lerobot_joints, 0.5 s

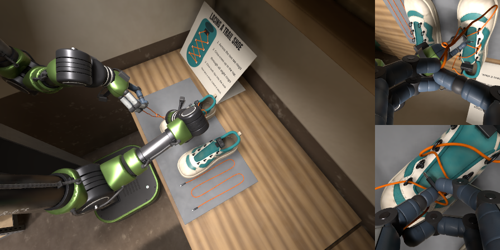R joints -7 4 93 44 -107 45, 492 -58 109, 28 31 -91, 79 -62 3, 0, tips 0 -7 144, 12 6 145, -12 -21 97. L joints -49 -13 137 -33 -106 -58, 374 -24 275, 43 -49 -76, 33 87 -37, 0, tips 0 5 130, 12 -5 132, -12 -3 131. Torso joints 743. Base. Camera 356 -367 800, 19 36 -91, 88 -47 0
{"right_j1.pos": -7.0, "right_j2.pos": 3.6, "right_j3.pos": 92.8, "right_j4.pos": 44.0, "right_j5.pos": -106.7, "right_j6.pos": 44.7, "right_grip.pos": 0, "right_thumb_x.pos": 0.0, "right_thumb_y.pos": -7.1, "right_thumb_z.pos": 144.4, "right_index_x.pos": 11.5, "right_index_y.pos": 6.3, "right_index_z.pos": 144.6, "right_middle_x.pos": -11.5, "right_middle_y.pos": -21.5, "right_middle_z.pos": 97.4, "left_j1.pos": -48.6, "left_j2.pos": -12.5, "left_j3.pos": 136.5, "left_j4.pos": -33.2, "left_j5.pos": -105.8, "left_j6.pos": -58.2, "left_grip.pos": 0, "left_thumb_x.pos": 0.0, "left_thumb_y.pos": 4.6, "left_thumb_z.pos": 130.0, "left_index_x.pos": 11.5, "left_index_y.pos": -5.1, "left_index_z.pos": 131.6, "left_middle_x.pos": -11.5, "left_middle_y.pos": -2.9, "left_middle_z.pos": 130.9, "t1.pos": 743.1, "forward.pos": 0.0, "left.pos": 0.0, "turn_left.pos": 0.0}

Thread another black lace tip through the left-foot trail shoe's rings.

{"right_j1.pos": -7.0, "right_j2.pos": 3.6, "right_j3.pos": 92.8, "right_j4.pos": 44.0, "right_j5.pos": -106.7, "right_j6.pos": 44.7, "right_grip.pos": 0, "right_thumb_x.pos": 0.0, "right_thumb_y.pos": -1.7, "right_thumb_z.pos": 141.9, "right_index_x.pos": 11.5, "right_index_y.pos": -2.6, "right_index_z.pos": 140.7, "right_middle_x.pos": -11.5, "right_middle_y.pos": -22.0, "right_middle_z.pos": 97.1, "left_j1.pos": -50.2, "left_j2.pos": -12.2, "left_j3.pos": 136.6, "left_j4.pos": -33.2, "left_j5.pos": -105.6, "left_j6.pos": -57.4, "left_grip.pos": 0, "left_thumb_x.pos": 0.0, "left_thumb_y.pos": 0.5, "left_thumb_z.pos": 127.8, "left_index_x.pos": 11.5, "left_index_y.pos": -1.1, "left_index_z.pos": 129.4, "left_middle_x.pos": -11.5, "left_middle_y.pos": -0.6, "left_middle_z.pos": 129.6, "t1.pos": 743.1, "forward.pos": -0.1, "left.pos": 0.0, "turn_left.pos": 0.0}
